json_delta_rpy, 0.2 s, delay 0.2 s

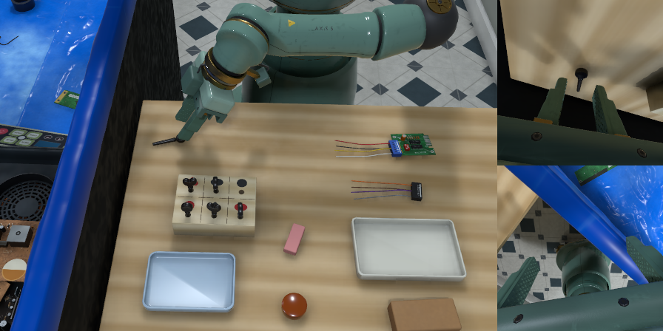R 520 -78 204, 0 0 -100, 0 -100 0, 110. L 646 112 40, 36 -36 -86, 71 71 0, 34. Camera 1094 542 721, -51 -34 -79, -57 82 2

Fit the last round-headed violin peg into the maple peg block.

{"right": {"position": {"x": 0.0, "y": 0.1, "z": 0.0}}, "left": {"position": {"x": 2.9, "y": -2.1, "z": -9.3}}}
